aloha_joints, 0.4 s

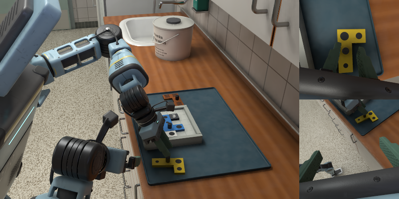R joints 84 36 -25 124 -83 89 -1, 416 -101 257, 13 77 -63, 98 -20 -4, 110. L joints 129 40 -111 116 -115 63 75, 543 151 71, 51 -8 -86, -16 -99 0, 31. Torso joints 435. Base. Camera 548 -697 785, -6 85 -52, 100 7 -1
[2.253, 0.697, -1.946, 2.020, -2.002, 1.106, 1.306, 0.28, 1.457, 0.636, -0.441, 2.158, -1.442, 1.562, -0.018, 1.00, 0.435, 0.000, 0.000, 0.000]

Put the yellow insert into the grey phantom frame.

[2.229, 0.701, -1.952, 2.015, -2.028, 1.095, 1.314, 0.28, 1.457, 0.636, -0.441, 2.157, -1.442, 1.561, -0.018, 1.00, 0.435, 0.000, 0.000, 0.000]
